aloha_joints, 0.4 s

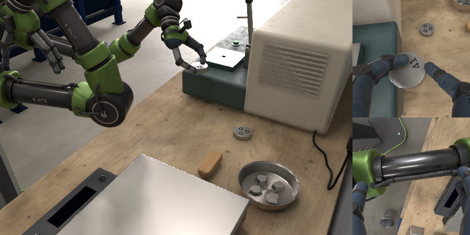R joints 21 78 129 -2 112 1, 250 -284 1181, -3 1 -100, 91 -41 -3, 126, tips 0 -75 146, 12 74 147, -12 74 147. L joints -22 66 69 54 -107 69, 723 -177 1067, 52 -53 -67, -79 -61 -13, 35, tips 0 27 145, 12 -12 143, -12 -38 147. Torso joints 382. Camera 444 -1104 1541, 17 80 -58, 97 -23 -2
[-0.386, 1.160, 1.212, 0.946, -1.863, 1.212, 0.28, 0.000, 0.027, 0.145, 0.012, -0.012, 0.143, -0.012, -0.038, 0.147, 0.374, 1.358, 2.255, -0.030, 1.948, 0.022, 1.00, 0.000, -0.075, 0.146, 0.012, 0.074, 0.147, -0.012, 0.074, 0.147, 0.382]

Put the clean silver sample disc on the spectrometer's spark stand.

[-0.252, 1.295, 0.918, 0.919, -1.773, 1.074, 0.17, 0.000, 0.014, 0.141, 0.012, -0.014, 0.143, -0.012, -0.013, 0.141, 0.376, 1.358, 2.255, -0.029, 1.948, 0.021, 1.00, 0.000, -0.075, 0.146, 0.012, 0.074, 0.147, -0.012, 0.074, 0.147, 0.382]
